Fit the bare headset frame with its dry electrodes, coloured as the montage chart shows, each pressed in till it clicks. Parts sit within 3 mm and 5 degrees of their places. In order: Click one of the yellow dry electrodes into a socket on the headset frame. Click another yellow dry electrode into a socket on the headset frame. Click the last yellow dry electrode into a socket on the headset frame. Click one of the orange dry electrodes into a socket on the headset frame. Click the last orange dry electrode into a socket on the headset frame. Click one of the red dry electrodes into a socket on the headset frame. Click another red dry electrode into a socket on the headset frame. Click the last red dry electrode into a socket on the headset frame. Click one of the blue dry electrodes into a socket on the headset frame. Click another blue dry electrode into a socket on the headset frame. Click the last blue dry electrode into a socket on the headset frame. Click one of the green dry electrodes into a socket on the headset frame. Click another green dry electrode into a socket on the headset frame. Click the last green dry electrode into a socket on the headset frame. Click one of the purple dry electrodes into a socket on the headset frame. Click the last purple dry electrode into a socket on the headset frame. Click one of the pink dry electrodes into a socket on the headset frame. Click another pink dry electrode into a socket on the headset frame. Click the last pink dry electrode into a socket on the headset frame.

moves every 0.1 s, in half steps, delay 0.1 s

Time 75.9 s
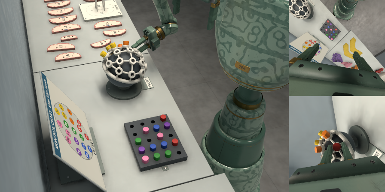C543 R491752598422527444523596514036e513667625 L537636479501600500574499433110e605592461

hold
R502498504
R510494520e500498500
R522488538e502496504
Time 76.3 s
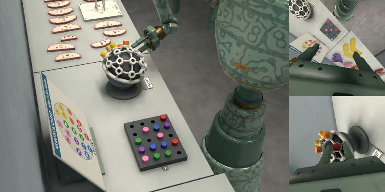C543 R491751598422527444523596514036e513667625 L536636480501600500574499433110e605592461

R544482539507500500500
R565480529514498500500
R566484500519498501500
R559490473523496502500
